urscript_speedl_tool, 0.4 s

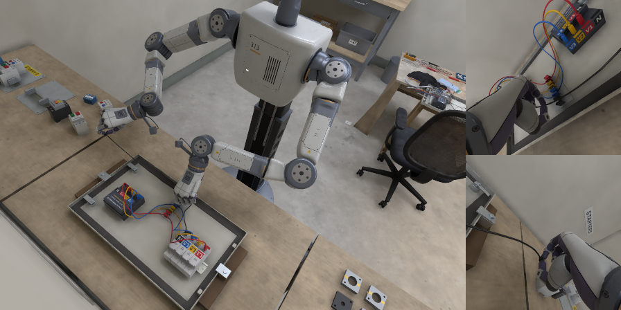R -390 838 757, -60 80 0, -65 -50 -57, 0, tips 18 36 107, 19 55 109, 7 45 63, -10 43 56, -22 41 51. L -39 882 509, 17 98 -12, 58 0 81, 0, tips 18 -39 107, 19 -51 108, 7 -44 63, -10 -43 56, -22 -42 51. Base. Camera 942, 11 76 64, 99 -14 0

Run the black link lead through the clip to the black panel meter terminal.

speedl(in_tool([0.016, -0.037, 0.073, 0.00, -0.01, 0.00]), a=5) # right
rq_move(255) # right
set_thumb([0.000, 0.000, 0.000]) # right
set_index([0.000, 0.000, 0.000]) # right
set_middle([0.000, 0.000, 0.000]) # right
set_ring([0.000, 0.000, 0.000]) # right
set_little([0.000, 0.000, 0.000]) # right
speedl(in_tool([0.012, 0.000, 0.055, 0.00, 0.00, 0.00]), a=5) # left
rq_move(255) # left
set_thumb([0.000, 0.000, 0.000]) # left
set_index([0.000, 0.000, 0.000]) # left
set_middle([0.000, 0.000, 0.000]) # left
set_ring([0.000, 0.000, 0.000]) # left
set_little([0.000, 0.000, 0.000]) # left
set_base([0.000, 0.000, 0.000])
